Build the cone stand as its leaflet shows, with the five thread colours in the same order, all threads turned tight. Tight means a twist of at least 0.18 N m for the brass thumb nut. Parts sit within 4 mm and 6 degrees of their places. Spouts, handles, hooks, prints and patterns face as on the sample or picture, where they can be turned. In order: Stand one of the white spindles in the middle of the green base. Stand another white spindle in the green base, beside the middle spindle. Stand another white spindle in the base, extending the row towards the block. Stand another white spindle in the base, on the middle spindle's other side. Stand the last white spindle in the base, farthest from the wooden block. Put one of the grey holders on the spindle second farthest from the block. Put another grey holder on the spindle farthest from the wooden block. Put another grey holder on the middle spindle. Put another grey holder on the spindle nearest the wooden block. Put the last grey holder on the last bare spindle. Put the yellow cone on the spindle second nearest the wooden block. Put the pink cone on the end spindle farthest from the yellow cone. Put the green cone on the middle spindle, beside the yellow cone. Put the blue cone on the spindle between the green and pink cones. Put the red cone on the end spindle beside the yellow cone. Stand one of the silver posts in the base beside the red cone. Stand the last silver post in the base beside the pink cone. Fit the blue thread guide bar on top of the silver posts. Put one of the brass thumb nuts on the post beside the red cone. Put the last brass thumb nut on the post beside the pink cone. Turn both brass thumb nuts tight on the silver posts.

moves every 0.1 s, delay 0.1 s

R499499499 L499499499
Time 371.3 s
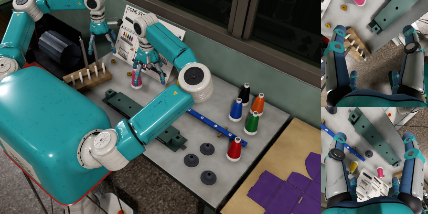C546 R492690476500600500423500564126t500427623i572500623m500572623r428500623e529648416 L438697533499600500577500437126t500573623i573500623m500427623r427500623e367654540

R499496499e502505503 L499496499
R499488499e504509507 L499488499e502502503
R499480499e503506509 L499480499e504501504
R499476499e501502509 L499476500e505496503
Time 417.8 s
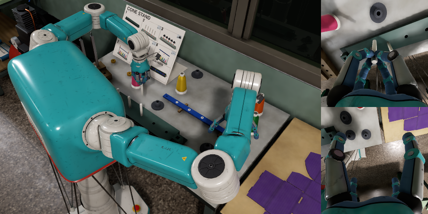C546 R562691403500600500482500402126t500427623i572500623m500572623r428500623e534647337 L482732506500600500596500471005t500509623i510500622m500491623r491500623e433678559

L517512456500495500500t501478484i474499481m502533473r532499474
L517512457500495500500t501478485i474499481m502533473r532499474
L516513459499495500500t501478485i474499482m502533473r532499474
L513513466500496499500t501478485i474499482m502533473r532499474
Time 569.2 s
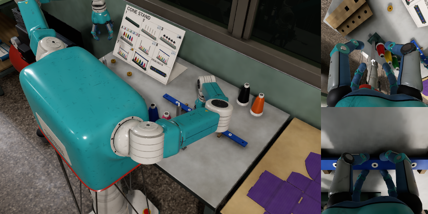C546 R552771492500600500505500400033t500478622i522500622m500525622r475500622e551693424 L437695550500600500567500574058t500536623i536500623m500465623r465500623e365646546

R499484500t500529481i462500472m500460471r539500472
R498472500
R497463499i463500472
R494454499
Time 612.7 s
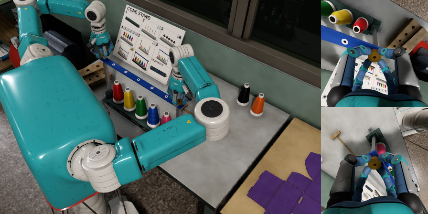C546 R521707457500600500404500529025t500481623i519500623m500520623r480500623e538656387 L437708531500600500420500439025t500519623i519500623m500481623r480500622e366653544

R499499500500446501500t500494500i506500500m500506500r494500500 L499499500499446499500i503500499m500497499
R499499500500446501500m500504501r496500501 L499499500499446499500e499496498
R499499500500446500500i502500501 L499499499499445500500t500501500i502500500m500497500
R499499499500446500500 L500498499500445500500t500502500i503500501r499500500
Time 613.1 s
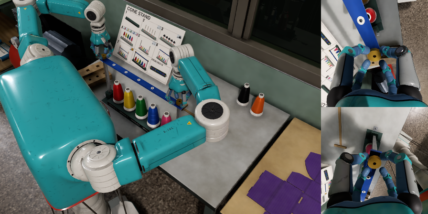C546 R521708457500600500413500450037t500475623i525500623m500525623r475500623e538658388 L437708531501600499490499401032t500523623i522500622m500478622r477500623e365652543

R499498499500446500500 L499499500500446500500m500498501r499500500
R499499499500446501500 L499499500499446500500r498500501
R499499500500446501500 L499499499499446500500
R499499500500446500500 L500499499500446500500
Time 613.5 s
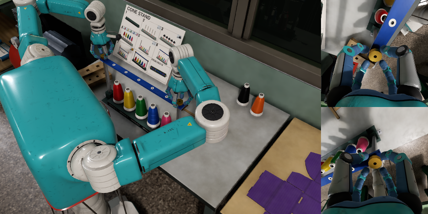C546 R521708457500600500477500403037t500475623i525500623m500526623r475500623e538659388 L437708531500600499566499425036t500524623i524500623m500476623r476500623e366652543

R499498500500446500500 L499498499500446500500
R500498499500445501500 L499498499499446500500e500496499
R500498499500446501500 L499499500499446500500
R500499499501446500500 L500499500500446500500
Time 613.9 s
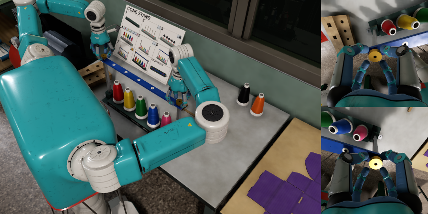C546 R521707457500600500556500417037t500475623i525500623m500526623r475500623e539660388 L437708530500600499600500496036t500525623i524500623m500476623r475500623e366651543

R499499500500446500500 L499499500500446500500
R499499500500446500500 L499498499500446500500
R499498499500446501500 L499498499499445500500
R500499499500446501500 L500499499499446500500
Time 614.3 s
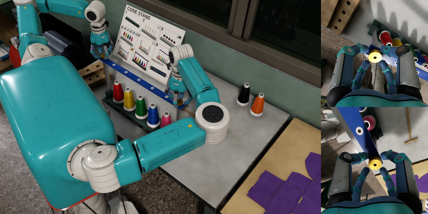C546 R521708457500600500599500483037t500475623i525500623m500526623r475500623e539661388 L437708530500600500571500570036t500525623i524500623m500476623r475500623e366651543

R500499500500445501500 L500499500500446500500
R499499500500445500500 L499499500500446500500
R499498499500446500500 L499499500499446500500
R499498499500446500500 L499498499499445500500
